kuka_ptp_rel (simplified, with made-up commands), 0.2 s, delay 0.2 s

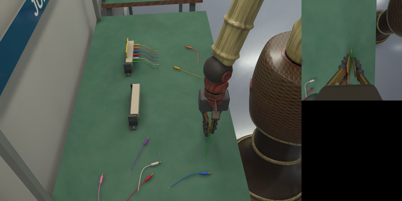R joints -44 14 37 109 0 19 122, 344 308 56, 0 0 -100, -98 -21 0, 8. Torso joints 251. Base. Camera 336 948 879, 22 -65 -73, -97 -25 -7

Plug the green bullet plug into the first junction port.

PTP_REL {A1 3.91, A2 0.75, A3 -1.23, A4 -1.84, A5 0.53, A6 2.10, A7 -17.88}
GRIP(0.4)
